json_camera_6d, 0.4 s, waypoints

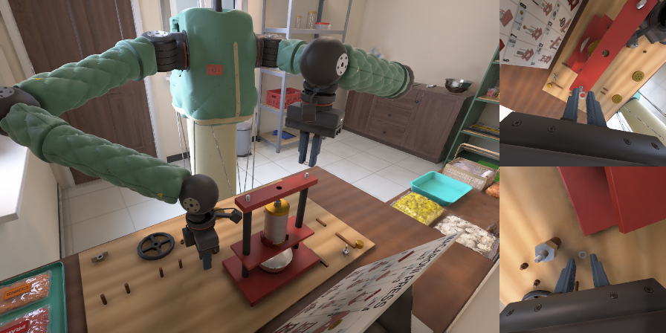R -116 243 654, -2 87 49, 44 45 -78, 26. L 133 -16 577, -3 88 48, -81 -30 50, 15. Base. Camera 571, 3 -87 -49
{"right": {"position": [-0.116, 0.243, 0.654], "rotation": [0.899, -0.195, 0.392, 0.437, 0.445, -0.782], "gripper": 0.026}, "left": {"position": [0.133, -0.016, 0.577], "rotation": [-0.583, 0.378, -0.719, -0.812, -0.302, 0.499], "gripper": 0.015}, "base": [0.000, 0.000, 0.000]}

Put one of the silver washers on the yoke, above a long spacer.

{"right": {"position": [-0.114, 0.242, 0.654], "rotation": [0.899, -0.195, 0.392, 0.437, 0.445, -0.781], "gripper": 0.026}, "left": {"position": [0.136, -0.017, 0.578], "rotation": [-0.583, 0.379, -0.719, -0.812, -0.302, 0.499], "gripper": 0.013}, "base": [0.000, 0.000, 0.000]}
